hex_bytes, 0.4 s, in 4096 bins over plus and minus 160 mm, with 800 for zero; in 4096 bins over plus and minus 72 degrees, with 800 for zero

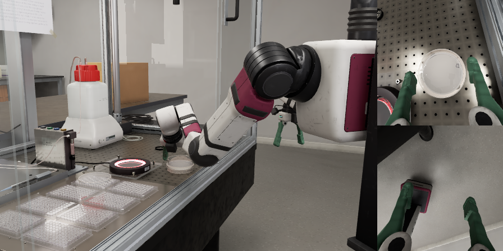R 398 318 1341, 0 100 0, 94 0 35, 100. L -28 350 1226, 19 79 58, 95 0 -31, 100. Camera 391, 0 19 98, 100 -1 0

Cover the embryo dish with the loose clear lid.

80080080080080080000084079D61C8187F47E2000
